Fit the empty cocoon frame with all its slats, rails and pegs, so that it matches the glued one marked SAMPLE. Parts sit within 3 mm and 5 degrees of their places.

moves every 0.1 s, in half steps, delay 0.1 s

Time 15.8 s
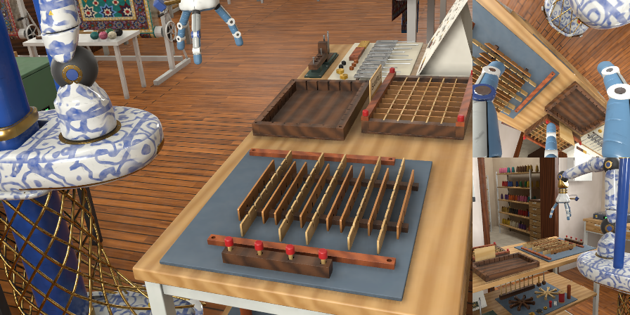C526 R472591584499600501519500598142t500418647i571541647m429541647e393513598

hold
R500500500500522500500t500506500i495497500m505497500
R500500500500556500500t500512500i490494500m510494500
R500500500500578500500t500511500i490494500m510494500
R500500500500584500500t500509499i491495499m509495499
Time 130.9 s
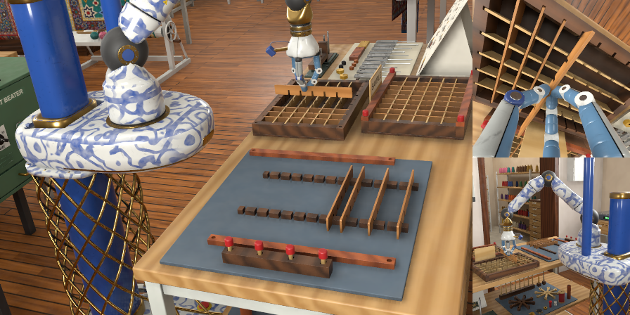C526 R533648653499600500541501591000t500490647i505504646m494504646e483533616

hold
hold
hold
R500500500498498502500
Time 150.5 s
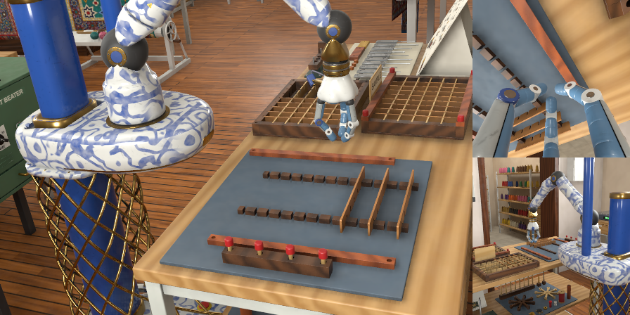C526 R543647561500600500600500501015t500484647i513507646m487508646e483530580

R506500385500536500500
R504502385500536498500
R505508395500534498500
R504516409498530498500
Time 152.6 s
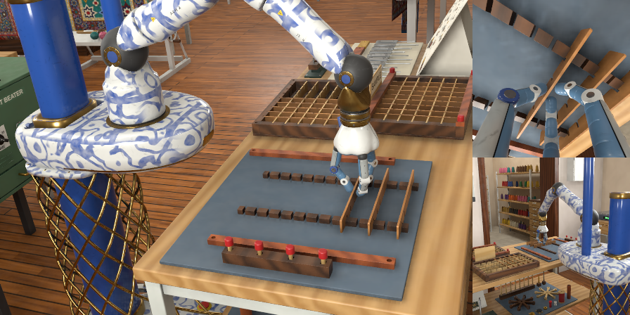C526 R545660524500600500592500461015t500484647i513507646m487508646e491548561

hold
Rt500505500i496498500m504498500
Rt500500499i496498500m504497500
Rt500500499i496498500m504497500
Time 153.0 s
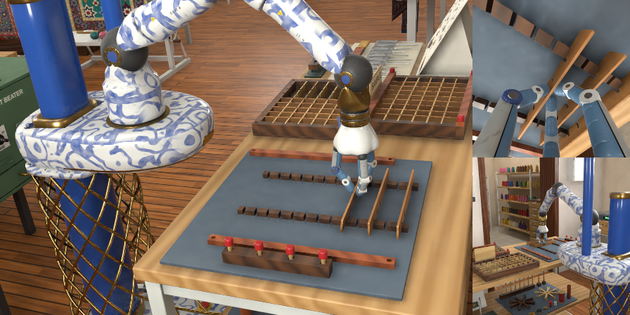C526 R545660525500600500592500461008t500488647i511506646m490506646e491548561

Ri498499500m504497500
Ri501500500m505497500
Rt500504498i496497497m505497497
Rt500510495i488493492m512493491
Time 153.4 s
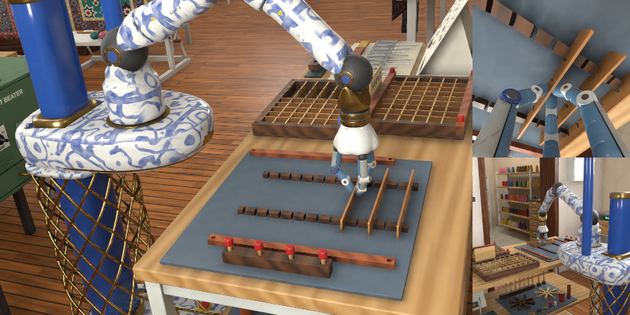C526 R545660524500600500592500461005t500487647i508505647m493505647e491548561

Rt500515492i481489487m517489486
Rt500516492i481489487m518489486
Rt500515492
hold
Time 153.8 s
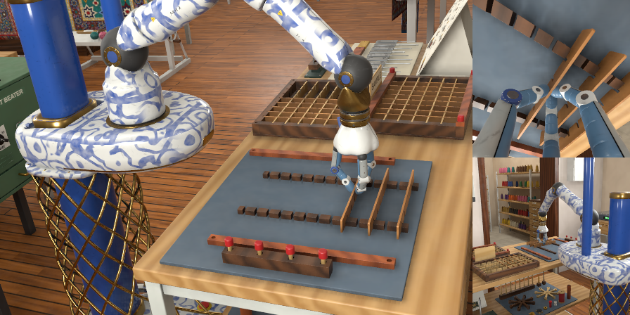C526 R545660525500600500592500461000t500489646i506503645m495503646e491548561

hold
R500476500
R498452502
R497432512500496500500
R498428528500492500500
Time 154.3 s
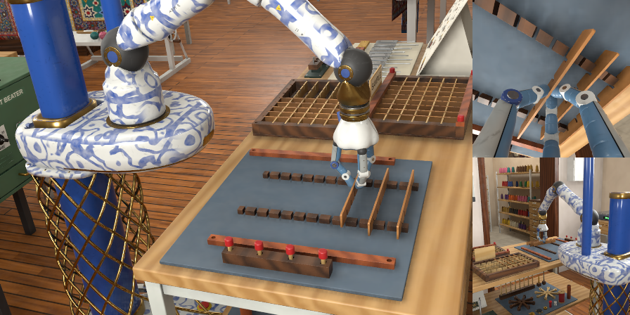C526 R545654525500600500592500461000t500489646i506503645m495503646e488542563

R499442558500482500500
R497462587500474502500
R497480605500468502500
R498492613500466502500
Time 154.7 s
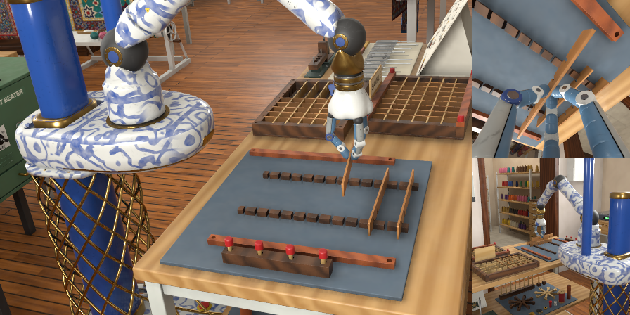C526 R544643539500600499597500475000t500489646i506503645m495503646e484533572

R498498617502464502500
R496500615502464502500
R496500615500464500500
R498498615500464500500
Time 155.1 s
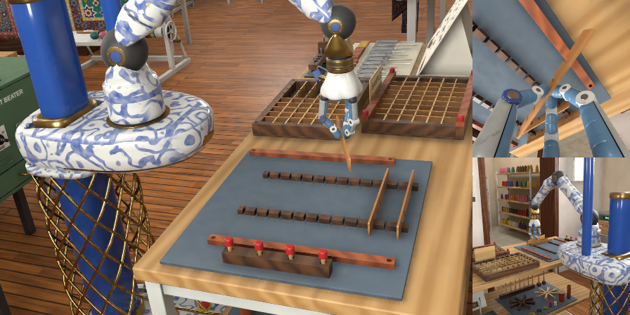C526 R544643563500600500600500501000t500489646i506503645m495503646e481528582

R496500617500464502500
R496500615500466502500
R498500615502466500500
R498500617502464500500
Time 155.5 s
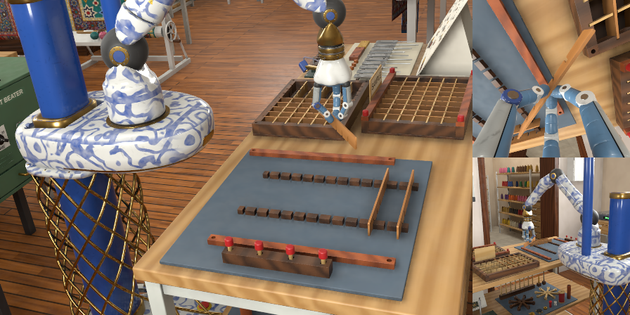C526 R543643584500600499597500523000t500489646i506503645m495503646e481526589

R498500613500464500500
R496500615500464500500
R496498617502466500500
R496498617502466500500
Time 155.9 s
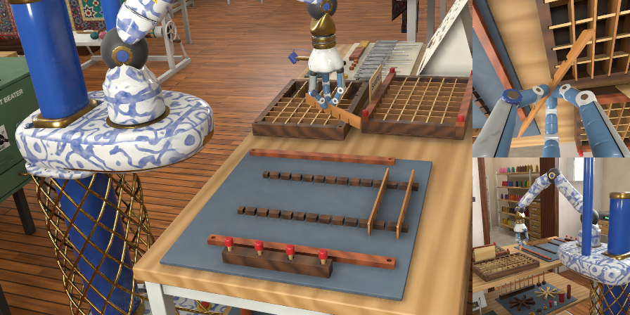C526 R543643608500600499588500548000t500489646i506503645m495503646e481526598

R496500615500464500500
R498500615500464500500
R498500615500464500500
R498498615502464500500
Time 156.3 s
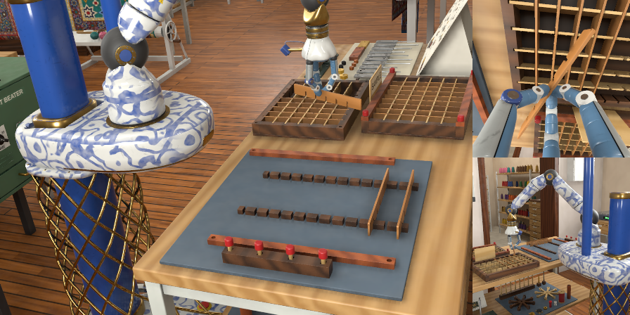C526 R542643635500600500571500571000t500489646i506503645m495503646e483530610

R496500617502464500500
R496504613500466500500
R497514603500470500500
R497522585502474498500
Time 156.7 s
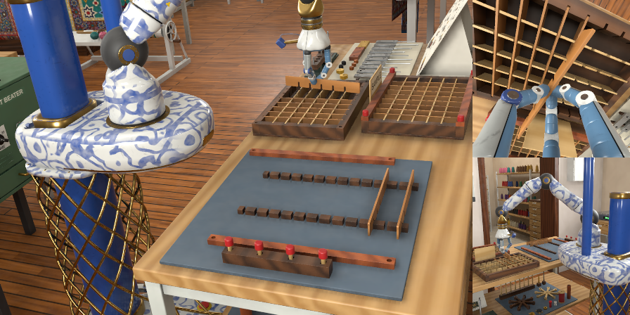C526 R541643657499600500553501585000t500489646i506503645m495503646e485536618

R499532556502482498500
R499538534502490498500
R501528514502496500500
R500510504
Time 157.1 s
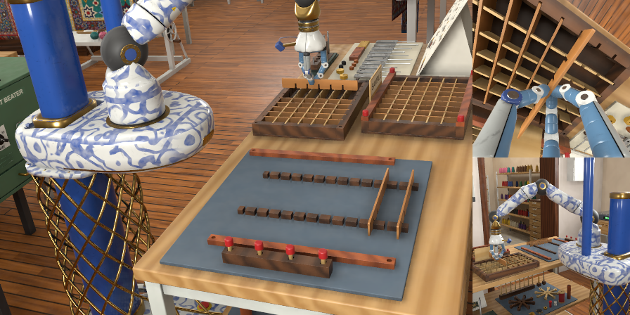C526 R541650670500600500541500591000t500489646i506503645m495503646e487543625

hold
hold
R498502498498500500500
R496504496498500502500
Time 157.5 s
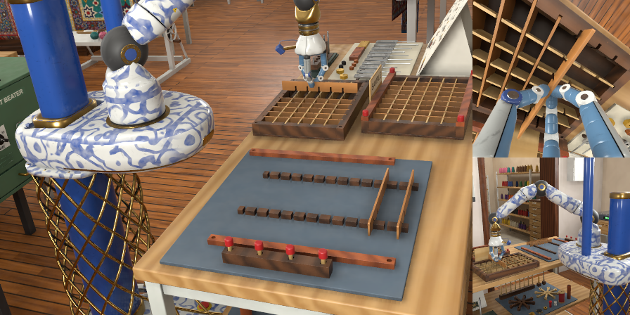C526 R541651670500600500540500592000t500489646i506503645m495503646e488544625

R496508498
R500508498500500502500
R502506502
hold
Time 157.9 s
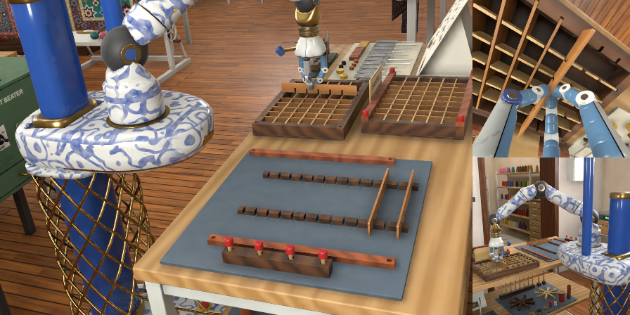C526 R540653670498600500540501592000t500489646i506503645m495503646e489546626

R500500504
R502500504
R502502504500500496500
R502504500497500494500
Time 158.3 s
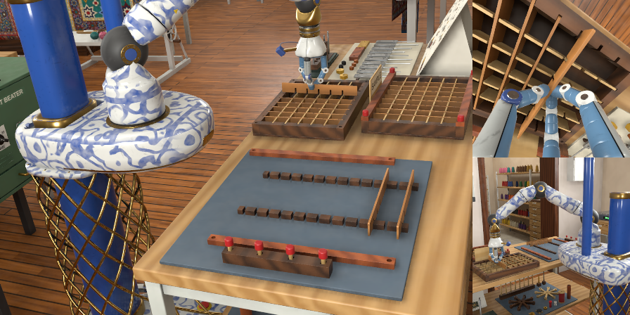C526 R541653671498600500540501592000t500489646i506503645m495503646e489546626

R500504498
R500502496
R497502494
R497500494500500498500
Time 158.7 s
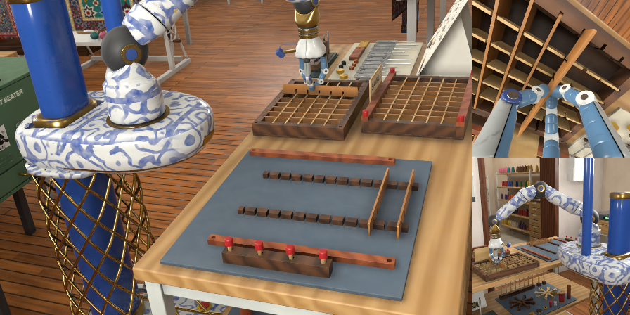C526 R541654670501600499540501592000t500489646i506503645m495503646e488546627

R498500498
R500502502
R500506502
R500508502
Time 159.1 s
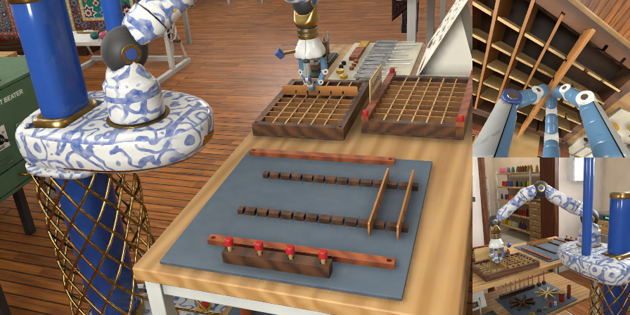C526 R541654670502600498540501592000t500489646i506503645m495503646e488545627

hold
hold
hold
R500508500
R500516500
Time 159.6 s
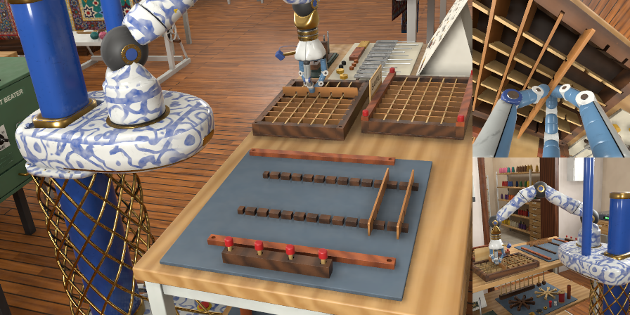C526 R541655670502600498540501592000t500489646i506503645m495503646e488546627

R500520500
R500518500
R500510500
hold
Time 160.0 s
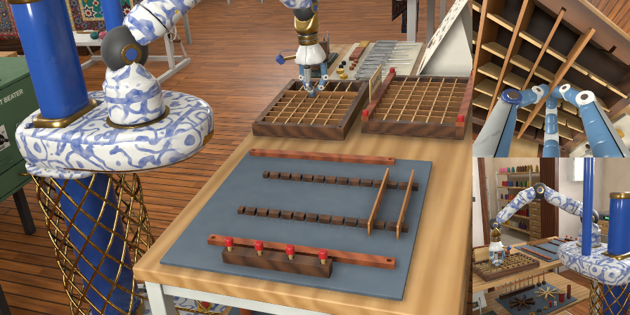C526 R541659670501600498540501592000t500489646i506503645m495503646e489548628

Rm517490487
hold
Rt500511494i487492491m513492490
Rt500504498i495497497m505497497
R500500502t500499500i501500500m499500500
R500498504t500499500i501501500m499501500
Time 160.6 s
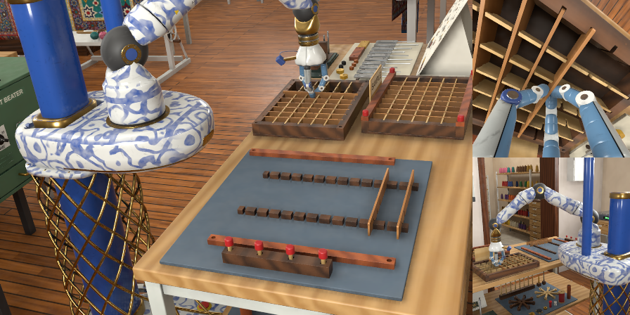C526 R541659670501600499540501592001t500488646i506503645m494503646e489548628

R500496504t500499500i502501500m499501500
R500494502t500499499i503501500m499501499
R500490502t500498499i503502500m499501499
R500484500m499501500
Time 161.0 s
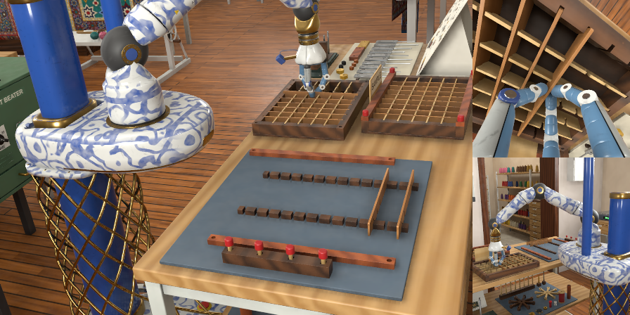C526 R541658671502600498540501592007t500484646i508505645m492505645e489548628

R498480498i501501500e490488503
R498484498i502501500m498501500
Rt500501501i503501501m496503501
Ri504502502m495503501
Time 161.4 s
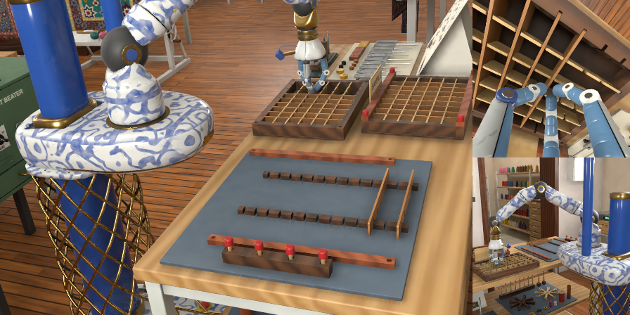C526 R541655671502600498540501592010t500484646i510506645m491505646e487546628

hold
R500496496
R502478482500506500500
R505460459500512500500
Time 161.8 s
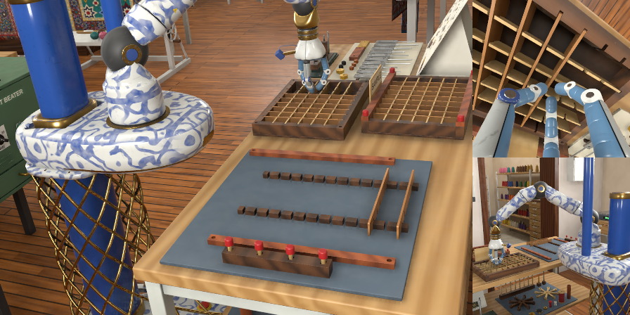C526 R541653670502600498541501591015t500485647i513508647m486508647e487545627

R506460429500520500500
R510472403500528500500
R512486389500534502500
R514496382500534502500t500499500
